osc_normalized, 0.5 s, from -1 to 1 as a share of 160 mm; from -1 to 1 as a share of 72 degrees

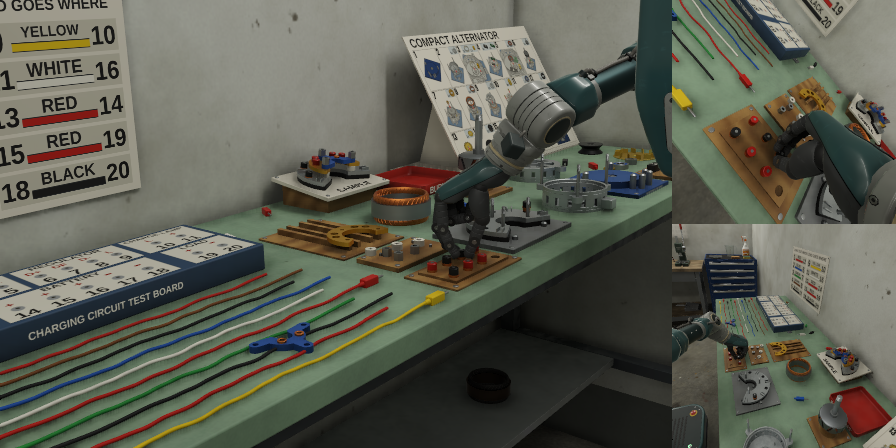R 451 -127 16, 0 0 -100, 94 35 0, 5, tips 16 36 125, 24 54 125, 6 57 127, -10 40 61, -21 39 55. Base. Camera -178 815 368, 66 -71 -27, -74 -67 -4

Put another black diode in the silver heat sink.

[0.030, -0.070, 0.273, 0.000, 0.000, 0.000, 1.00, -0.006, 0.001, -0.002, 0.000, 0.000, 0.000, 0.000, 0.000, 0.000, 0.001, 0.005, -0.013, -0.002, 0.003, -0.010, 0.000, 0.000, 0.000]
